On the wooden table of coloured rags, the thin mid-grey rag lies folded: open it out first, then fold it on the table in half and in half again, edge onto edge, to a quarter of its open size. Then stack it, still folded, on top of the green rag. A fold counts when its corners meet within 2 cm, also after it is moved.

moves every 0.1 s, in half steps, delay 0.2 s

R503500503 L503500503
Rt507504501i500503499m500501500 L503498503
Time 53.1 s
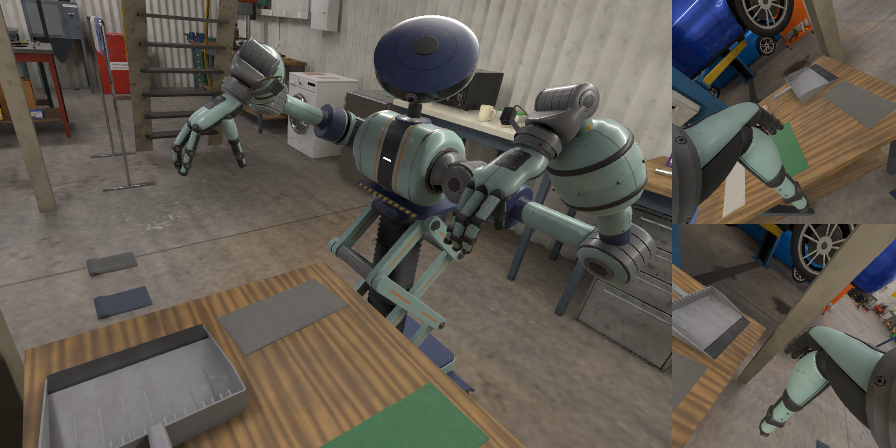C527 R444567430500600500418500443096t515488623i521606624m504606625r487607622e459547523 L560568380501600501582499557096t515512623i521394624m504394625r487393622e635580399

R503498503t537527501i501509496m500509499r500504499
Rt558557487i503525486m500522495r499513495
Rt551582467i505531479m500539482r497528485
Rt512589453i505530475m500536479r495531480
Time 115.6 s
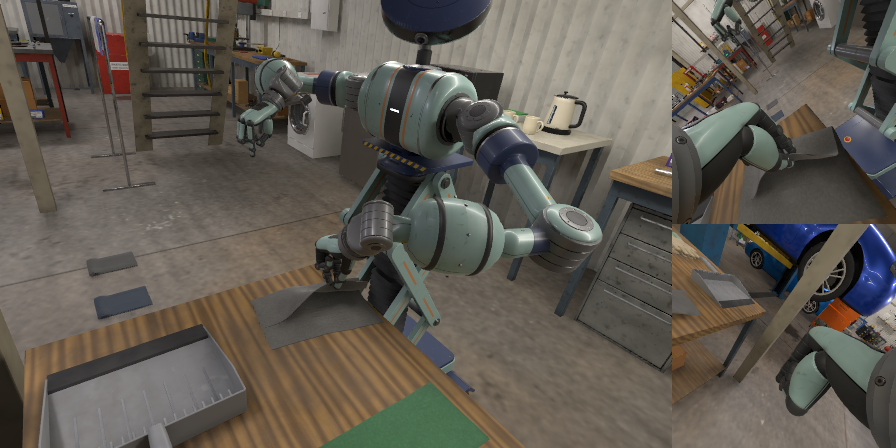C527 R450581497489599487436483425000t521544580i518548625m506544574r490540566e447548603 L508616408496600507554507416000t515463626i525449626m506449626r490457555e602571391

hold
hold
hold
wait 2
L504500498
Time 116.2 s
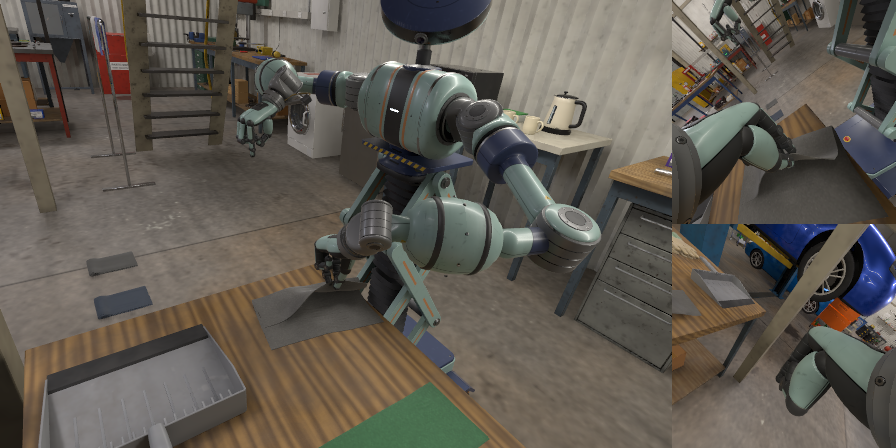C527 R450581497489599487436483425000t521544580i518548625m506544574r490540566e447548603 L508616408497600506554507416000t515463626i525449626m506449626r490457555e602571391

L513510485504508504500
L526520472510516507500
L529530465512520508500
L528532463510518507500e476516503
L523530469506510503500
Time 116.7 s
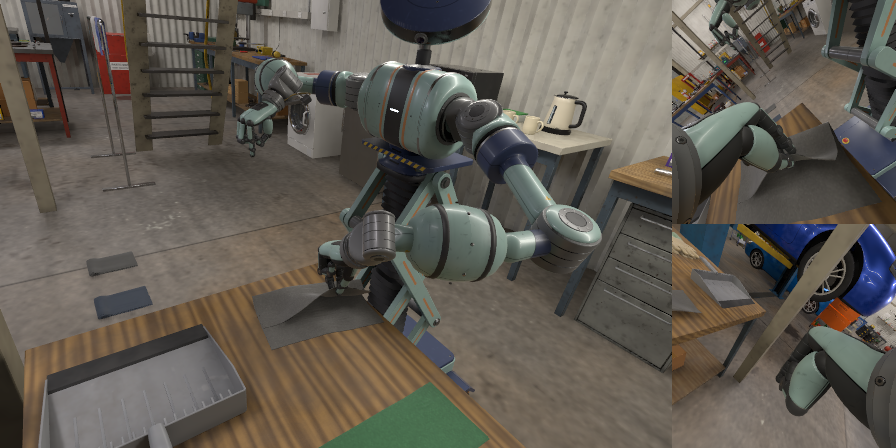C527 R450581497489599487436483425000t521544580i518548625m506544574r490540566e447548603 L510619405495599510548511413000t515463626i525449626m506449626r490457555e603572391

L515522478
L510512492
L504502498
hold
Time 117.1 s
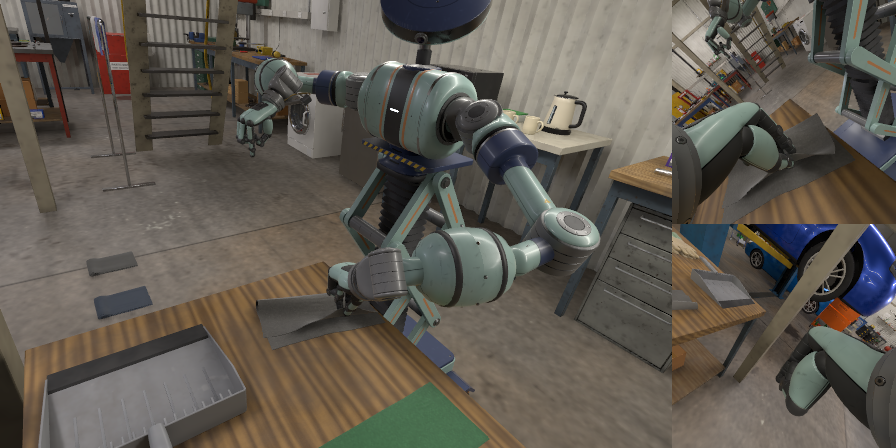C527 R450581497489599487436483425000t521544580i518548625m506544574r490540566e447548603 L514625398493598516540517410000t515463626i525449626m506449626r490457555e603573391

hold
hold
L510498501
L517498499501496501500
L520498499501494501500
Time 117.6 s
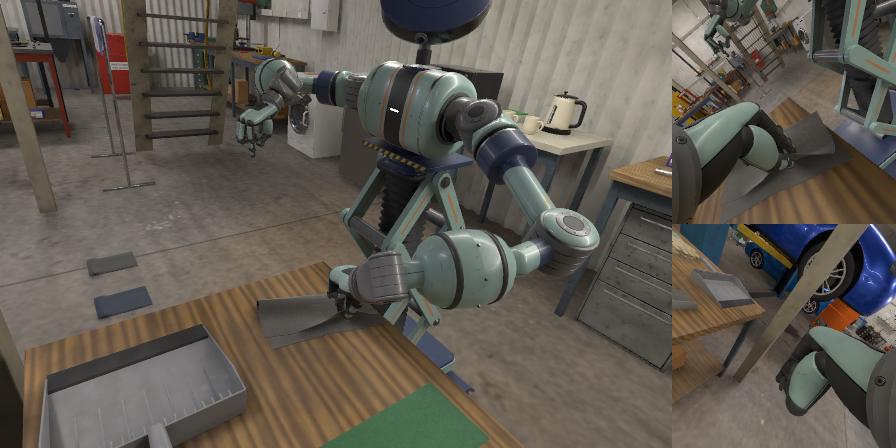C527 R449581497489599487436483425000t521544580i518548625m506544574r490540566e447548603 L515626398493599516541517410000t515463626i525449626m506449626r490457555e603573391

L520498499500496500500
L511498499
L504500501499498501500
hold
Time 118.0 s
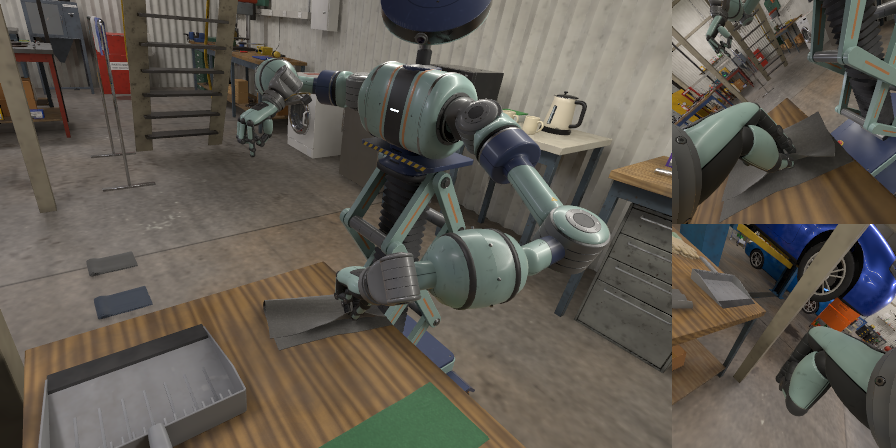C527 R450581497489599487436483425000t521544580i518548625m506544574r490540566e447548603 L518626397493598516543517411000t515463626i525449626m506450626r490457555e607572392

L504498501500500500500
hold
L501498501
R503500500
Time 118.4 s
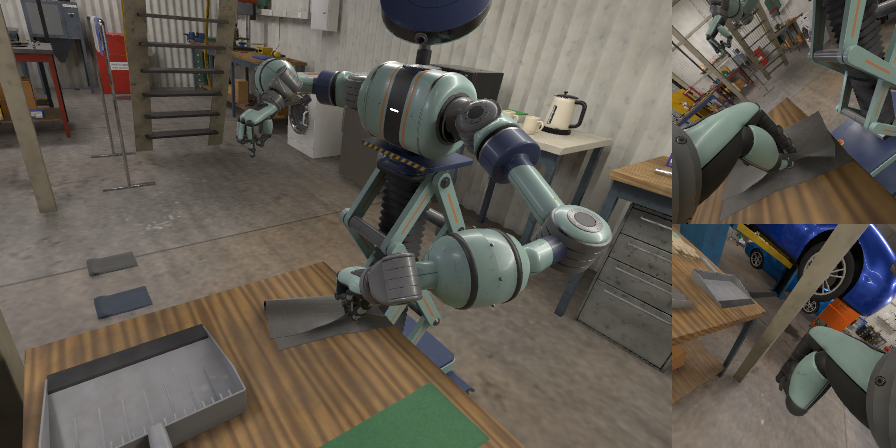C527 R450581497489599487436483425000t521544580i518548625m506544574r490540566e447548603 L518626397492598516543517412000t515463626i525449626m506450626r490457555e608572392

R508506483499494501500
R518512460497486500500
R527520438496480502500
R530524422494478503500
